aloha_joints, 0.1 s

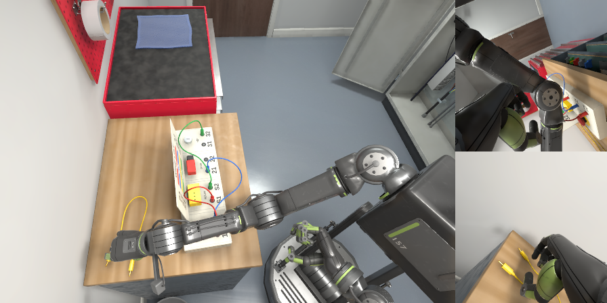R joints 52 17 4 60 -10 -70 15, 675 -454 75, 8 -18 -98, 86 -49 16, 15, tips 17 25 106, 17 68 108, 6 44 74, -10 40 66, -21 39 59. L joints 80 14 -91 122 34 -25 -31, 312 -217 208, 60 -74 -31, 78 63 1, 15, tips 17 -26 106, 17 -68 108, 6 -44 74, -10 -40 66, -21 -39 59. Torso joints 469. Base. Camera 568 -195 901, -35 -40 -85, -81 58 6
[1.403, 0.236, -1.581, 2.128, 0.587, -0.443, -0.539, 0.16, 0.017, -0.026, 0.106, 0.017, -0.068, 0.108, 0.006, -0.044, 0.074, -0.010, -0.040, 0.066, -0.021, -0.039, 0.059, 0.902, 0.300, 0.073, 1.053, -0.183, -1.227, 0.255, 0.16, 0.017, 0.025, 0.106, 0.017, 0.068, 0.108, 0.006, 0.044, 0.074, -0.010, 0.040, 0.066, -0.021, 0.039, 0.059, 0.469, 0.000, 0.000, 0.000]

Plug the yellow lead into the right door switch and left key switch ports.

[1.403, 0.236, -1.580, 2.129, 0.587, -0.443, -0.539, 0.16, 0.017, -0.026, 0.106, 0.017, -0.069, 0.108, 0.006, -0.044, 0.075, -0.010, -0.040, 0.066, -0.022, -0.039, 0.059, 0.974, 0.281, 0.109, 0.858, -0.254, -1.219, 0.431, 0.16, 0.017, 0.025, 0.106, 0.017, 0.068, 0.108, 0.006, 0.044, 0.074, -0.010, 0.040, 0.066, -0.021, 0.039, 0.059, 0.469, 0.000, 0.000, 0.000]
